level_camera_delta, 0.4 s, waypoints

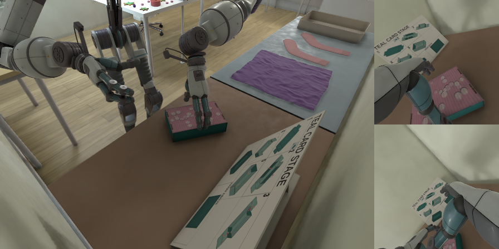R -146 344 544, 98 18 7, 8 -2 -100, 119, tips 21 -38 137, 30 153 138, 6 153 139. L 36 522 586, -3 100 -7, -30 6 95, 119, tips 26 28 144, 31 -143 146, 6 -140 149. Base. Camera 596, 1 71 71, 100 -2 0

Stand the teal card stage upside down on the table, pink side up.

R500501500500500500500t500499499i500500500m500500500 L535434522497500513500t495509492i499491492m500487489 B500500500
